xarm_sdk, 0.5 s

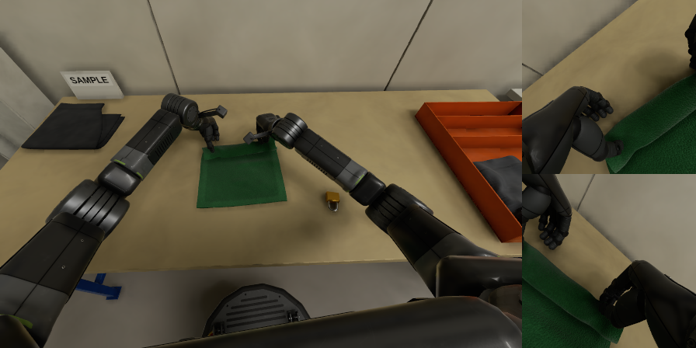R 622 -90 52, 26 10 -96, 95 18 27, 0, tips 16 34 123, 21 47 125, 5 47 126, -13 47 122, -27 49 109. L 639 79 32, -14 -10 -99, -98 18 12, 48, tips 15 -15 124, 21 -78 126, 4 -79 126, -13 -79 122, -27 -81 109. Base. Head -8 52. Camera 83 -11 586, 58 -9 -81, -14 -99 0
right.set_servo_cartesian([622.0, -89.7, 52.4, 164.2, -2.8, 101.3])
right.set_gripper_position(0)
right.move_thumb(16.0, 33.6, 123.4)
right.move_index(20.8, 47.4, 124.7)
right.move_middle(4.8, 47.2, 125.5)
right.move_ring(-12.8, 47.3, 122.0)
right.move_little(-27.3, 49.0, 109.4)
left.set_servo_cartesian([639.4, 79.1, 32.2, 172.9, -6.9, -99.3])
left.set_gripper_position(426)
left.move_thumb(15.0, -15.2, 124.5)
left.move_index(21.1, -78.0, 125.6)
left.move_middle(4.2, -78.7, 125.5)
left.move_ring(-12.6, -79.1, 121.9)
left.move_little(-27.2, -81.3, 109.2)
base.move(0.0, 0.0, 0.0)
head.move(-8.0, 52.1)

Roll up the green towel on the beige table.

right.set_servo_cartesian([621.9, -89.4, 52.6, 164.2, -2.8, 101.3])
right.move_thumb(19.8, 66.0, 108.4)
right.move_index(18.6, 27.9, 114.5)
right.move_middle(5.3, 37.7, 119.4)
right.move_ring(-12.7, 47.2, 122.0)
right.move_little(-27.2, 48.9, 109.4)
left.set_servo_cartesian([638.6, 79.1, 27.3, 172.9, -6.9, -99.3])
left.move_thumb(15.2, -15.2, 124.5)
left.move_index(21.1, -77.9, 125.6)
left.move_middle(4.3, -78.6, 125.5)
left.move_ring(-12.6, -79.3, 122.0)
base.move(0.0, 0.1, 0.0)
